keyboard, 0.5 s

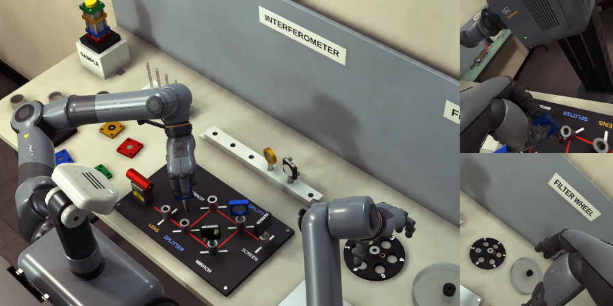R 194 1245 905, 0 100 0, 70 0 72, 96, tips 17 -13 122, 29 106 123, 6 107 125, -18 107 121. L -226 1402 1209, 2 100 -1, -12 1 99, 6, tips 16 -35 123, 24 -57 125, 6 -58 124, -13 -42 57. Base. Camera 2424, -6 73 68, 100 8 0

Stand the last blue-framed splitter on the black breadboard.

L> a5 f12 s13 e4 x6
